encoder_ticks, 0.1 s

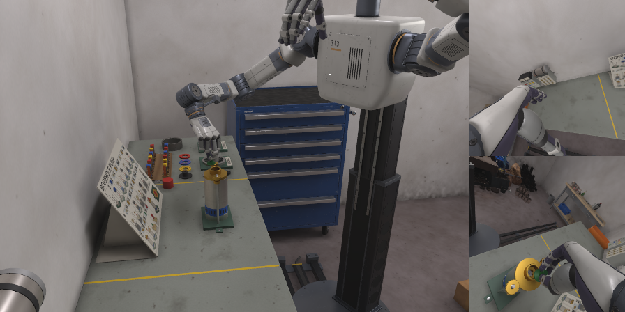R joints 24 49 -25 96 88 -84 -67, 470 -273 1054, 0 0 -100, 2 100 0, 4, tips 15 36 124, 24 55 125, 6 56 125, -10 42 60, -22 40 54. L joints 117 45 -76 101 85 -98 55, 530 191 1496, 0 0 -100, -100 0 0, 96, tips 15 12 123, 21 -106 124, 4 -106 125, -13 -107 122, -28 -104 102. Torso joints 914. Base. Camera 1175 795 1589, -56 -74 -39, -80 61 -1
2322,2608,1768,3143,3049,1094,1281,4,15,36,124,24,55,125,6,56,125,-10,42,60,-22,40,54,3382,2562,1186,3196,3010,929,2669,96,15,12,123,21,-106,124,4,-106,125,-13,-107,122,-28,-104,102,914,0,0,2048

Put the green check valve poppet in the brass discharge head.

2299,2609,1765,3166,3044,1107,1282,0,15,41,122,23,52,124,6,54,124,-11,42,60,-21,40,54,3381,2561,1185,3195,3010,930,2669,96,15,12,123,21,-106,124,4,-106,125,-13,-107,122,-28,-104,102,914,0,0,2048
